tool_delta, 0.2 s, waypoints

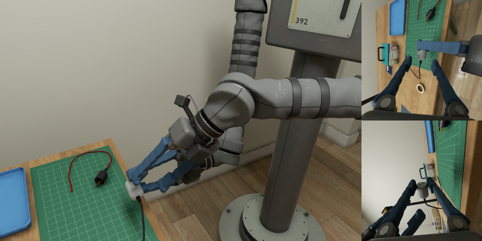R -108 494 499, -90 3 -43, 4 100 -1, 31. L -64 452 463, -65 76 -4, 72 62 32, 58. Camera 596, 0 54 84, 100 0 0

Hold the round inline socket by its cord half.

R500500500500500500470 L499499513499500500500
